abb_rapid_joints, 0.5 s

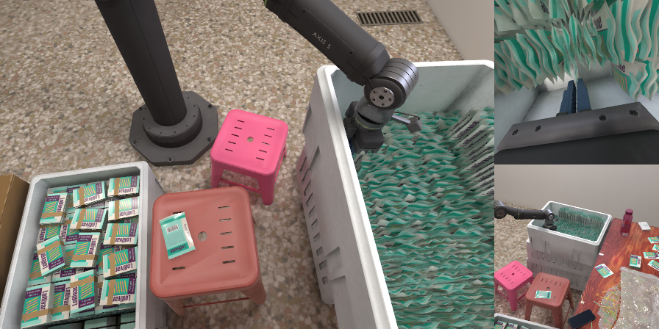R joints -3 99 9 0 72 139, 809 41 610, 0 0 -100, 69 -72 0, 5. Camera 849 -395 1193, -31 36 -88, 75 66 0
MoveAbsJ [-3.0,98.8,9.3,-0.3,71.9,139.5], vmax, fine, tool0;
g_MoveTo 5.3;

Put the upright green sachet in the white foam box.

MoveAbsJ [-3.0,98.9,9.2,-0.3,72.0,139.0], vmax, fine, tool0;
g_MoveTo 22.3;
